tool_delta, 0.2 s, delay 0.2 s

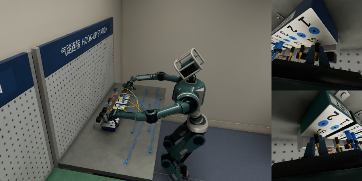R -122 1032 1981, -58 72 -38, 56 2 -83, 12. L -220 1031 1483, -38 72 58, -84 0 -55, 12. Base. Camera 1101, 1 44 90, 100 -3 0

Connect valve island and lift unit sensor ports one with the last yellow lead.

R497502498499500500488 L497500498500500499488 B500500500
